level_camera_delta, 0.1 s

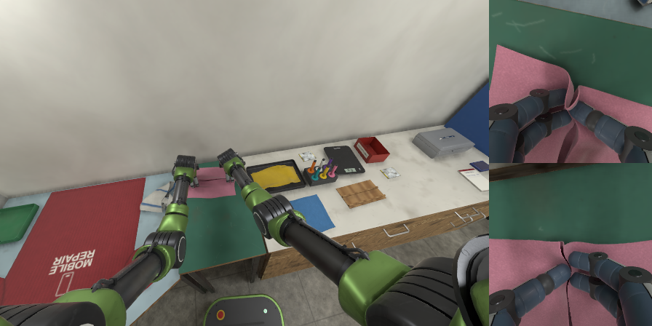R -79 816 594, 0 100 -4, 15 -4 -99, 0, tips 0 -9 141, 12 7 144, -12 6 144. L -264 817 564, 1 100 -3, -31 4 95, 0, tips 0 8 142, 12 -9 144, -12 -5 144. Base. Camera 1681, 0 76 65, 100 0 0

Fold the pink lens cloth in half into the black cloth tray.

R500497501t500509496i500489496m500490496 L499498501500500500500t500490495i500508497m500509496 B500500500
